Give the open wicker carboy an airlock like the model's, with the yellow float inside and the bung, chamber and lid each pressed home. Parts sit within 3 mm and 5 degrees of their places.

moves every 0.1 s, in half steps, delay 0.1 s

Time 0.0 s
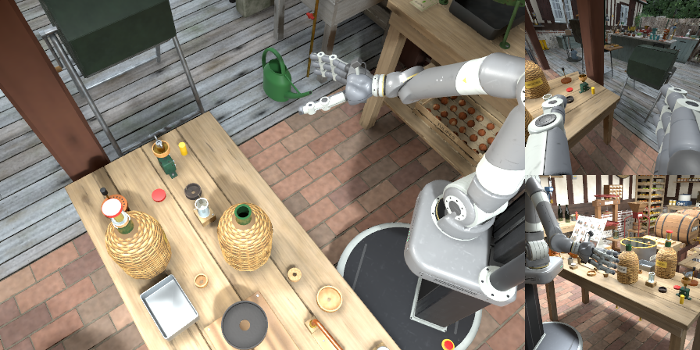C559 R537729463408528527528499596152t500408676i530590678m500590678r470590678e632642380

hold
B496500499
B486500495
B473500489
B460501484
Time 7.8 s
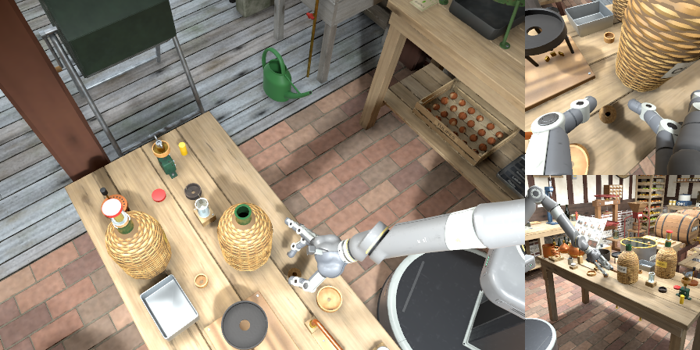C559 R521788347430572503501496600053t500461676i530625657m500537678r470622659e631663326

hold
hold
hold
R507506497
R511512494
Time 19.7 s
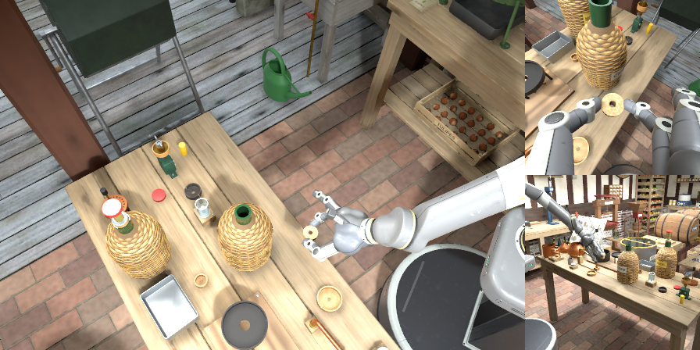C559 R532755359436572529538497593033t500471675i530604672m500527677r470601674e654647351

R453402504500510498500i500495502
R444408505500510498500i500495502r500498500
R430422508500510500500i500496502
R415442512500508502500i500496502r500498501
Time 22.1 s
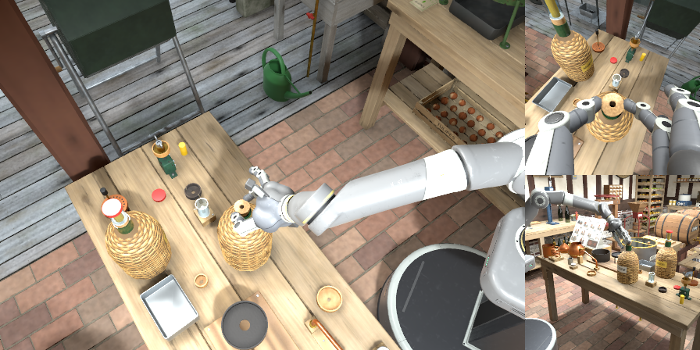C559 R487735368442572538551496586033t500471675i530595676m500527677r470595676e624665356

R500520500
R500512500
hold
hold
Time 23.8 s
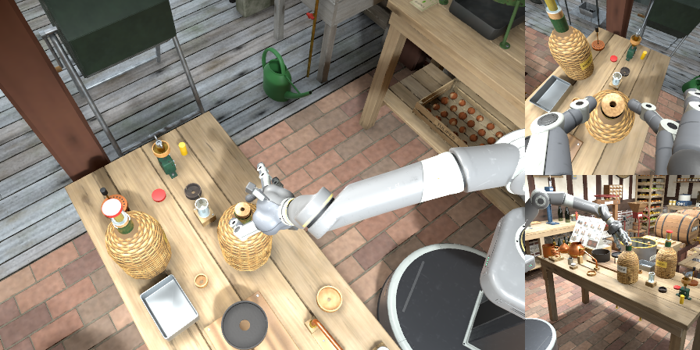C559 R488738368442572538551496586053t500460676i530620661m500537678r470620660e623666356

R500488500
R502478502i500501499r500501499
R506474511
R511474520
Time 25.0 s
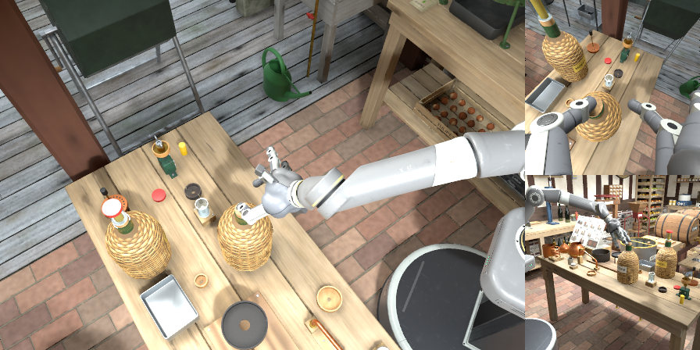C559 R492733376441572537551497586054t500460675i530625657m500537678r470625657e629661360

R500544502
R500552502
R499558504
R499562504
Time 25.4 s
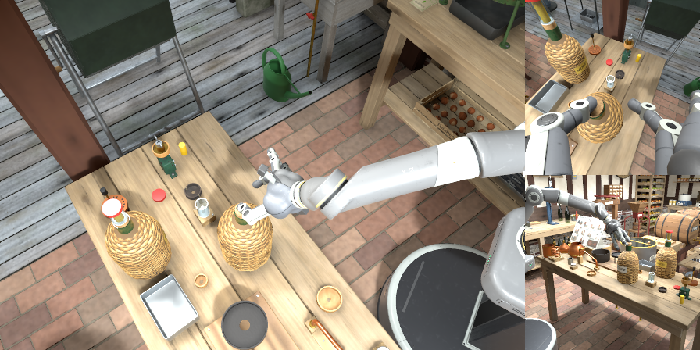C559 R492734376438570536551501586053t500461675i530625657m500537678r470625657e630661360

hold
R499558504t500498502
R497544504
R497528504e481512491
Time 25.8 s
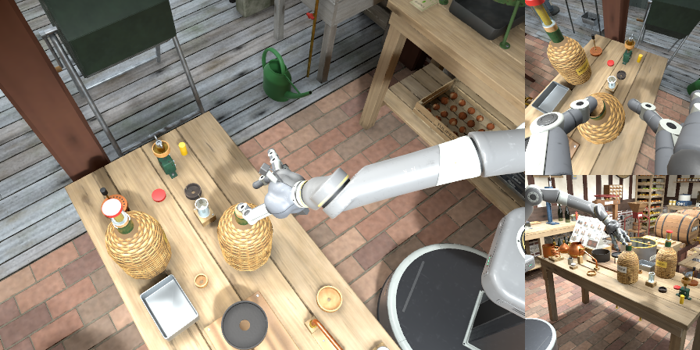C559 R493734376437569535551504586053t500461675i530625657m500537678r470625657e630660360

R498508502t500498503e488508490
R498490502t500498502
R498488502
hold
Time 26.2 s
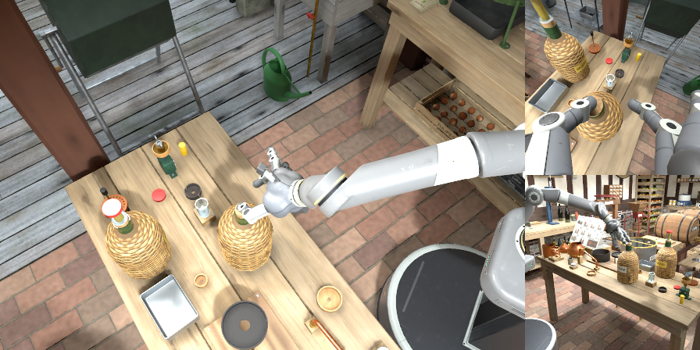C559 R493733376440572536551499586054t500460677i530625657m500537678r470625657e630661359

Rt500501499
hold
R500498500
R502486500
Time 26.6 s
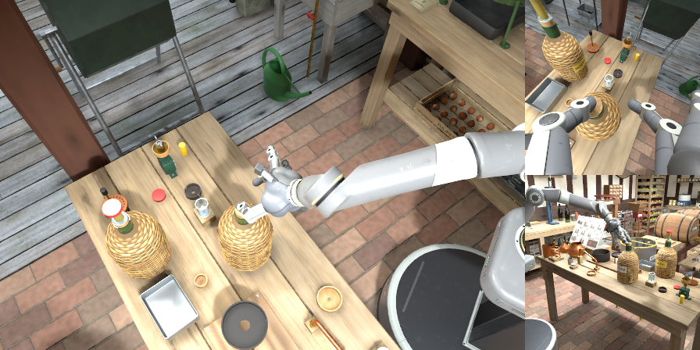C559 R492732376442572537551497586054t500460677i530625657m500537678r470625657e629661359

R508470499
R525444498
R544426493
R563420490
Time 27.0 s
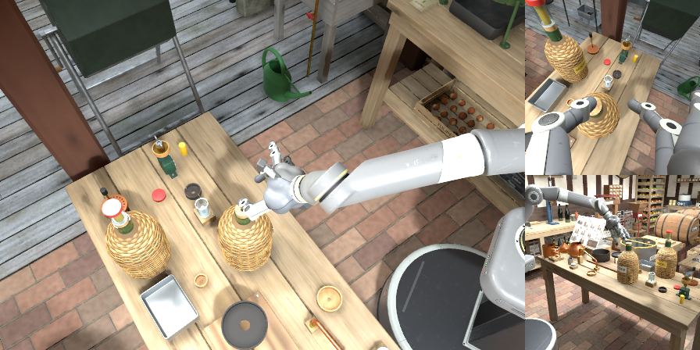C559 R495725376442572537551497586054t500460676i530625657m500537678r470625657e632659359

R575426491
R583432490
R589436489
R588442487
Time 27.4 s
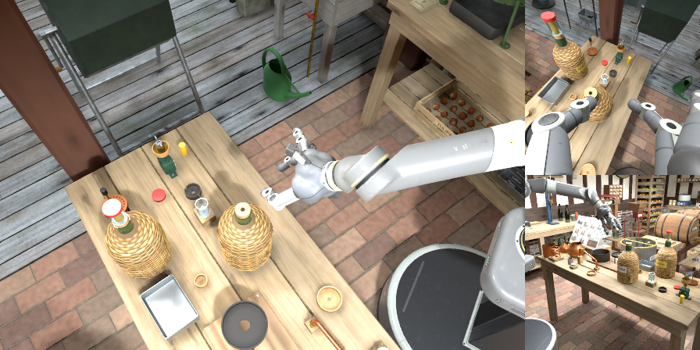C559 R510709374441572538551497586054t500460676i530625657m500537678r470625657e649649357

R581452488500500498500
R560468494
R535480496
R514492498
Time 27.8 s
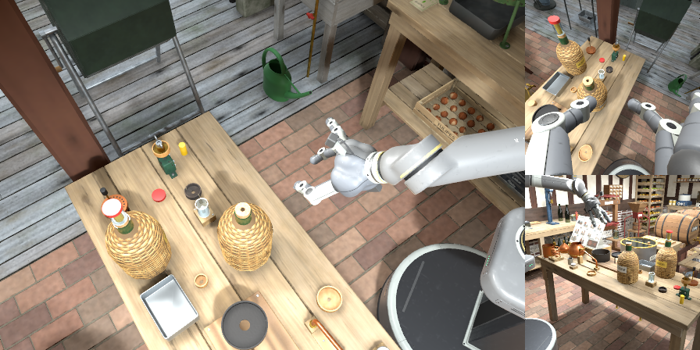C559 R527698371441571538551497586054t500460676i530625657m500537678r470625657e667643353

hold
hold
R500500500
B500500499
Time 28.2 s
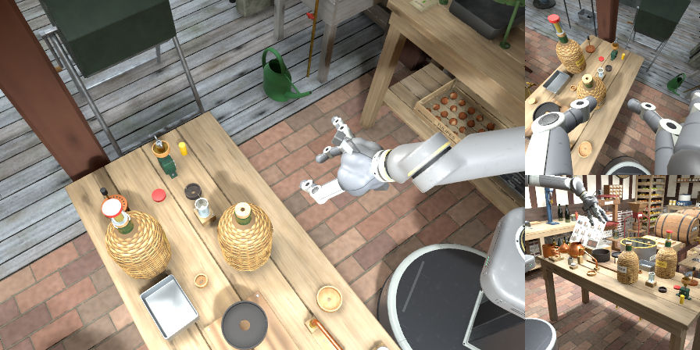C559 R529697371442572538551496586054t500460676i530625657m500537678r470625657e668643352

B500500491
B500500476
R501500504 B500500459
B500500446
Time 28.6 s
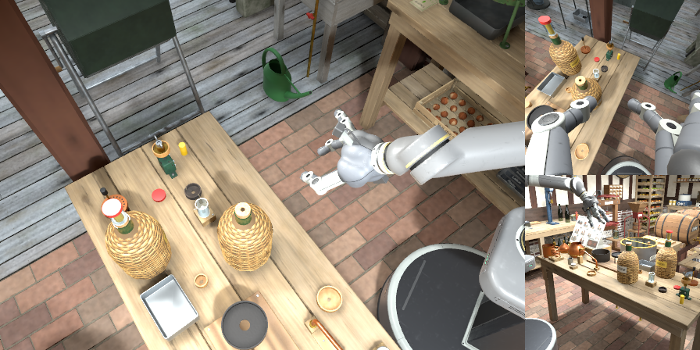C559 R531697379444572541555496583054t500460676i530625657m500537678r470625657e669643353

R501500504 B500500438
B500500434
B500500435
B500500440
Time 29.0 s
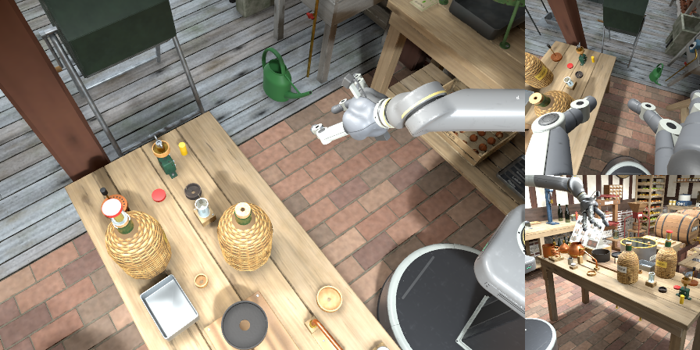C559 R541697412452572551570496571054t500460676i530625657m500537678r470625657e671643359

B500500450
B500500464
R498500498 B500500481
B501500496
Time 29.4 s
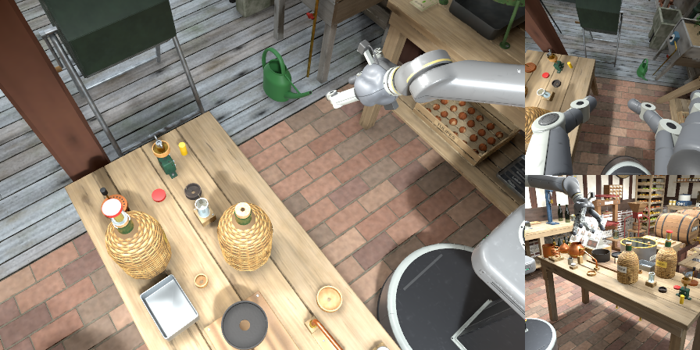C559 R553697433459572556579496561054t500460676i530625657m500537678r470625657e674643363

R499500496 B507500503
B516500506
B524500510
R497502504 B532500513
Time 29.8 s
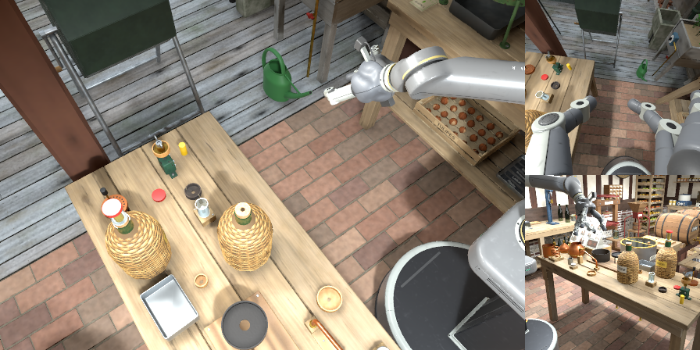C559 R549697435459572556579496562054t500460676i530625657m500537678r470625657e672643366

B539501515
B545501517
B551501517
B557501518
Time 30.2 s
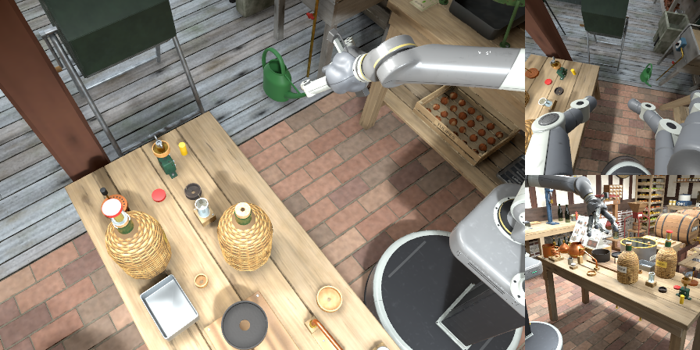C559 R534697442457572554576496565054t500460676i530625657m500537678r470625657e661643378

B561501521
R498500500 B565501522
B567502523
B569502523
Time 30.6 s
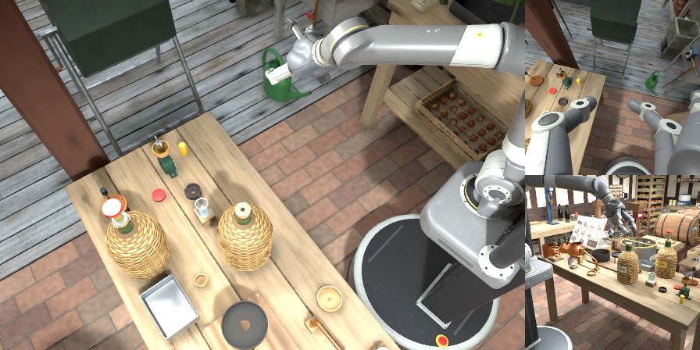C559 R510697453453572552571496570054t500460676i530625657m500537678r470625657e642643396

B570502522
B569501521
B567501521
B565502522
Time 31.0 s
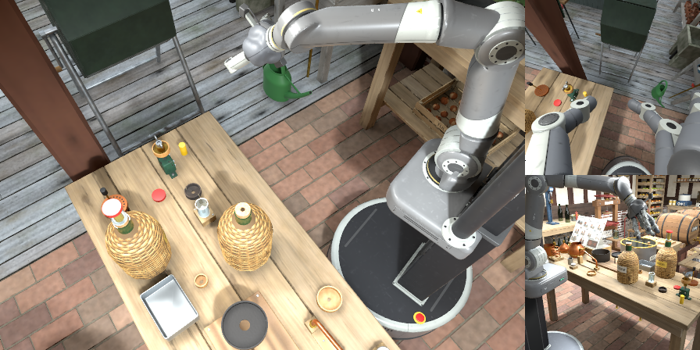C559 R483697464450572548566496575054t500460676i530625657m500537678r470625657e619643416

R500500498 B562502522
B558501518
R502500502 B553501516
B547501516
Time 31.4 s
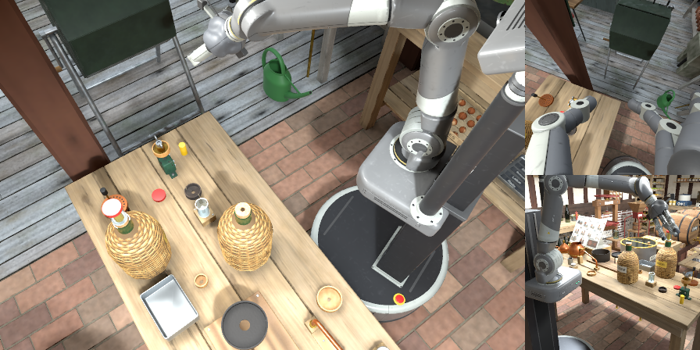C559 R459697470447572545561496579054t500460676i530625657m500537678r470625657e597643432

B540501513
B533501510
B526500507
B518500505
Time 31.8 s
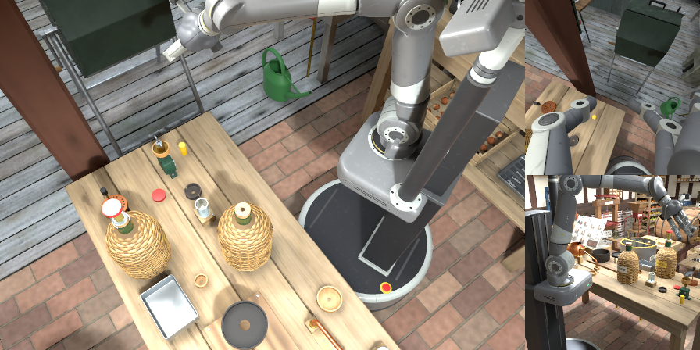C559 R444697474445572542558496581054t500460676i530625657m500537678r470625657e582643442

B510500504
hold
hold
hold
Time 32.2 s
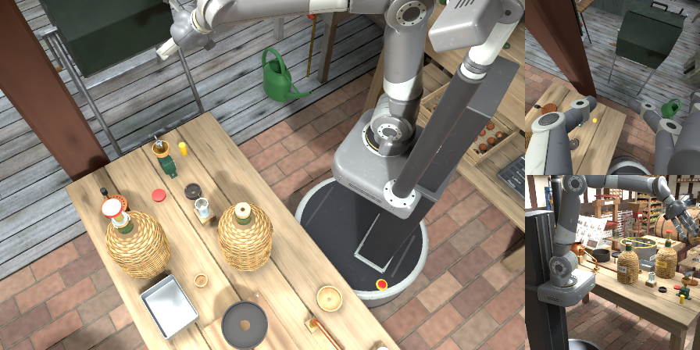C559 R441697475445572542557496582054t500460676i530625657m500537678r470625657e578643445

hold
R500488498500496500500
R503474496500494500500
R503474492500494500500
